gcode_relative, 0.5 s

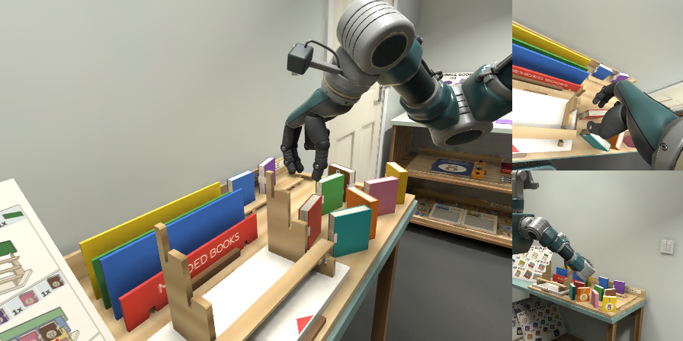R 441 -69 205, -2 4 -100, 93 -36 -3, 37, tips 15 21 124, 24 73 126, 6 73 125, -10 41 65, -22 40 59. Base. Camera 219 344 373, 59 -74 -34, -79 -61 -5

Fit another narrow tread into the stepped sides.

G91 G1 X38.9 Y-126.0 Z-12.8 A-0.4 B-0.3 C-29.4 S36.9
M100 (ring) 0.0 -1.0 0.6
M100 (little) 0.4 -1.1 0.3
